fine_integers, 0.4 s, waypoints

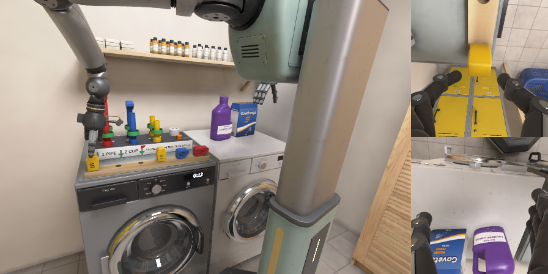R 324 -351 302, 0 -1 -100, 0 100 -1, 126, tips 0 -75 145, 23 74 147, 0 74 147, -23 74 147. L 473 470 117, 3 18 -98, -98 18 1, 47, tips 0 33 145, 23 -102 129, 0 -31 146, -23 -103 129. Base. Camera -320 548 409, 75 -58 -30, -59 -80 6
32448,-35054,30225,-13,-31397,80,12610,0,-7532,14508,2303,7366,14673,0,7366,14673,-2303,7366,14673,47346,46985,11662,-19221,23058,1794,4693,0,3315,14480,2303,-10226,12896,0,-3148,14647,-2303,-10284,12901,0,0,0

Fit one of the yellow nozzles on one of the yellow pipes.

32488,-35069,30213,-3,-31401,-20,12610,0,-7528,14510,2303,7360,14675,0,7360,14675,-2303,7360,14675,47391,46894,9136,-19208,23073,1784,3704,0,2815,14480,2303,-10200,12908,0,-2648,14647,-2303,-10201,12907,1,5,0
